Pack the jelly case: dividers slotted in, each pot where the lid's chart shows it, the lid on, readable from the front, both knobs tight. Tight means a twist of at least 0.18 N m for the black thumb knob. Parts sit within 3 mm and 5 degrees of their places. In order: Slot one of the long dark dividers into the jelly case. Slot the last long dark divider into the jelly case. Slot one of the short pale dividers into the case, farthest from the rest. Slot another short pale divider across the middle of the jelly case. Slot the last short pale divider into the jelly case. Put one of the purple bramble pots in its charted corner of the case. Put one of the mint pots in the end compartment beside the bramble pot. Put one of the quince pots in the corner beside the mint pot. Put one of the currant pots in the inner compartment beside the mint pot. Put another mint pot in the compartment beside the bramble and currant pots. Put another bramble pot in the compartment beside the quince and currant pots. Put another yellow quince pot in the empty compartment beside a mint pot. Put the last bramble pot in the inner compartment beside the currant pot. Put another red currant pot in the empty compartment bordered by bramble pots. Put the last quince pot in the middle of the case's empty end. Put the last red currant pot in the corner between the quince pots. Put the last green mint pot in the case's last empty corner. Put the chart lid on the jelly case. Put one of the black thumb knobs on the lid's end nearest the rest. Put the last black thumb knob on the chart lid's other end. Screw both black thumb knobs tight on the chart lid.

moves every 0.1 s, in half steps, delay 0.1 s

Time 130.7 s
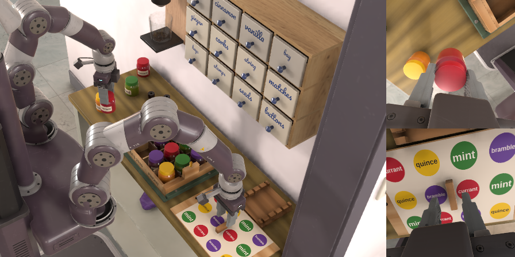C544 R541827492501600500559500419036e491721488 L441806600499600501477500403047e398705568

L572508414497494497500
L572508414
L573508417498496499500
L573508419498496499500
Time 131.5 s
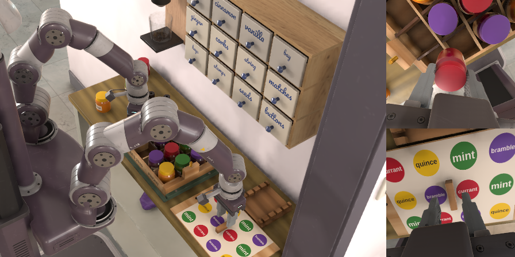C544 R541827492501600500559500419036e491721488 L471810568499600500484500401047e416709563

L522502475
hold
L498498499500500500500
L498498501
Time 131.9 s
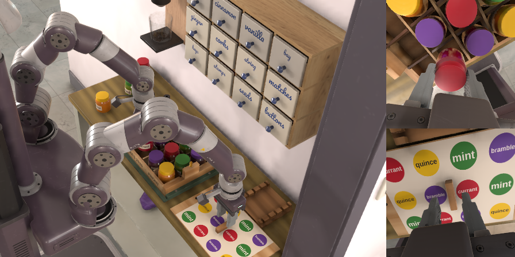C544 R541827492501600500559500419036e491721488 L475810564500600499484499401047e420710562

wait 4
L498498501
hold
hold
Re494508500 L498508499e498512499
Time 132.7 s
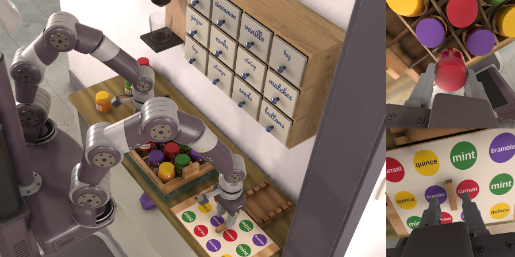C544 R541827492501600500559500419036e491721488 L475810564499600500484500401047e420710562

L499520498
L498526499
L498528499
L498538499
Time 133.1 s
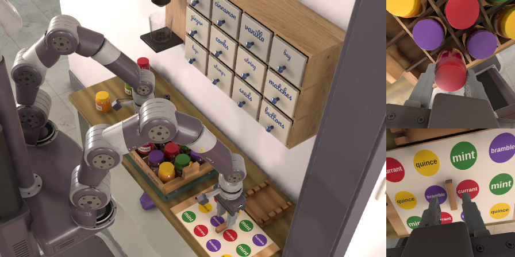C544 R541827492501600500559500419036e490722488 L475814564499600500484500401047e422713562

L498542499
L498534501
L498518501
L496508501
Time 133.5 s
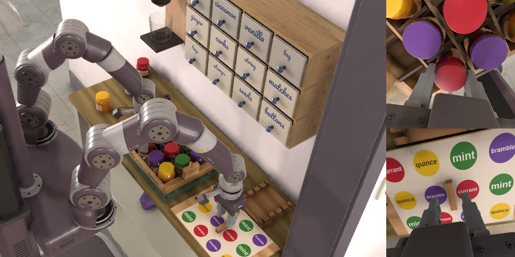C544 R541827492501600500559500419036e490722488 L475823564499600500484500401047e427716562

hold
hold
hold
L496502499500500500511
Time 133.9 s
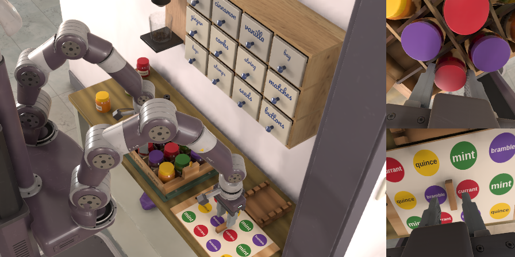C544 R541827492501600500559500419036e490722488 L475824564499600500484500401047e427716562

hold
hold
L498498501
L498490501
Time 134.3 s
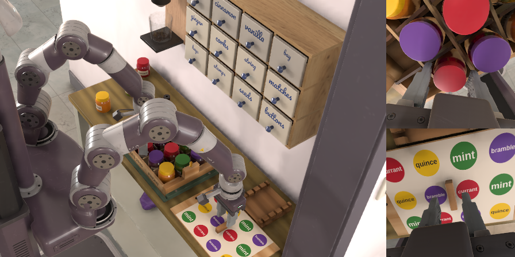C544 R541827492501600500559500419036e490722488 L475824564499600500484500401058e427717562

L498476501
L491458510
L478440527499502498500
L463446550
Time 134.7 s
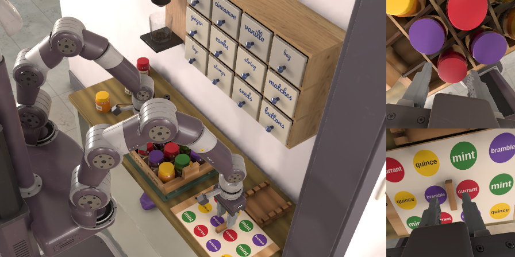C544 R541827492501600500559500419036e490722488 L474818565500600500484500401058e424714562

L446470572500504500500
L439492583501504498500
L438502586501504498500
L436506586502504499500
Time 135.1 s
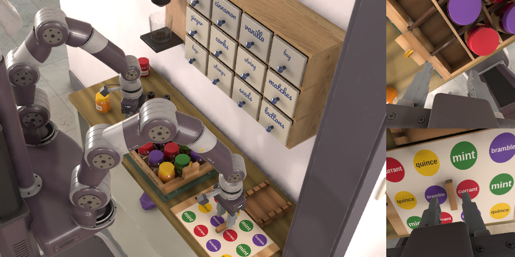C544 R541827492500600500559500419036e490722488 L463812580502600498481499402058e413710566

L436508588502504499500
L436508588502504501500
L436508586502504501500
L436510586502504499500
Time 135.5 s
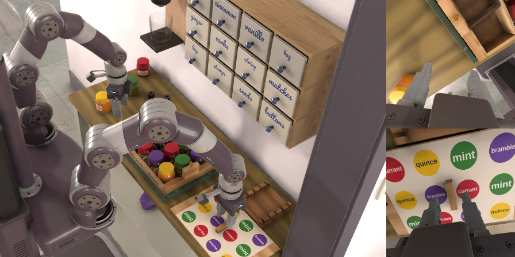C544 R541827492501600500559500419036e490722488 L450814599503600498478499402058e407709571

L436508588502504499500
L438508586
L441508583502504501500
L449508569
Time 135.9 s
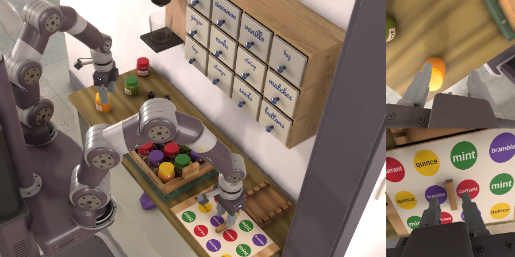C544 R541827492501600500559500419036e490722488 L437816617505600497476499403058e404710579

L463504550502502501500
L477502529
hold
hold
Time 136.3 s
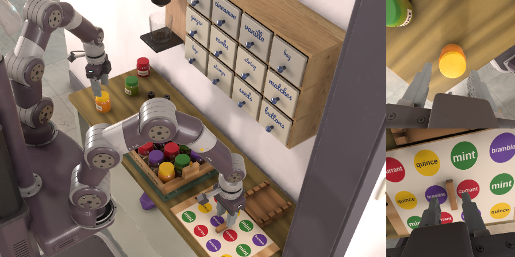C544 R541827492501600500559500419036e490722488 L431817626506600497474499403058e402711585

hold
hold
L500514494501500498507
L501530490
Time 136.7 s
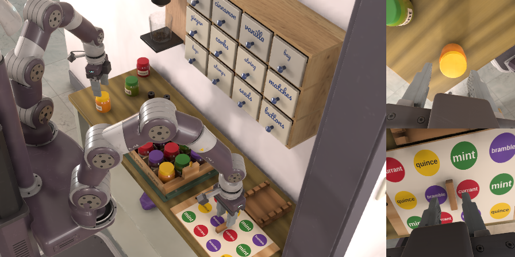C544 R541827492501600500559500419036e490722488 L431817626505600498474499403059e403711585

L500538492
L499536496
L498522499
L498506499
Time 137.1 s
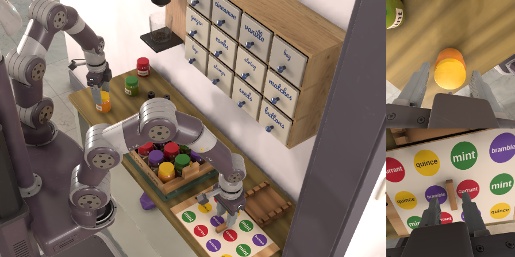C544 R541827492501600500559500419036e490722488 L431825625506600498474499403065e405714588

hold
hold
L498498499500500500460
L498498499500502500460
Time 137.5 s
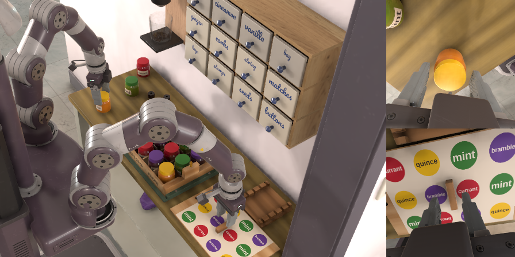C544 R541827492501600500559500419036e490722488 L431825625506600498474500403064e405714588

L498498499500500500460
L498498499500500500490
L498498499500500500490
L498498499500500500490
L498496499
L499482498
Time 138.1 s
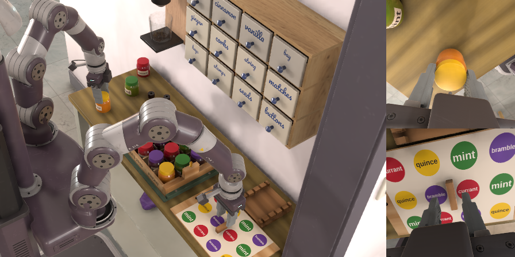C544 R541827492501600500559500419036e490722488 L431825625506600498474499403047e405714588

L503464490
L512446466500502500500
L523434440500504500500
Re500502500 L531434419498506499500e477466433
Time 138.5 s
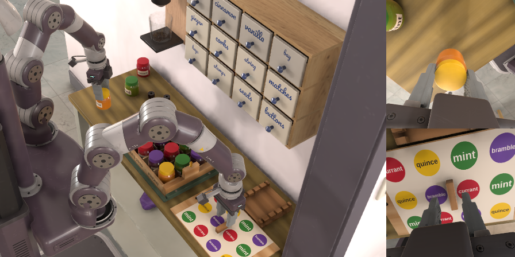C544 R541827492501600500559500419036e490722488 L433817620505600498473500404047e403711583

L537442413498508499500
L543448412498508499500
L552452413497506497500
L561458415497506497500
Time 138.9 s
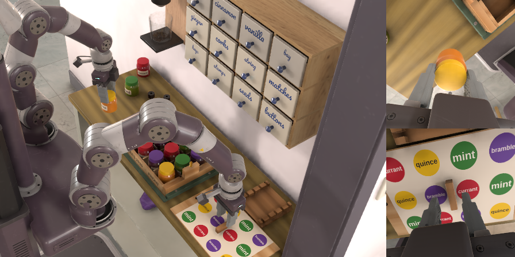C544 R541827492501600500559500419036e490722488 L443804600505600498468500405047e396705567

L572466423498508499500
L586480437498508499500
L596496454497506497500
L598514476497506497500
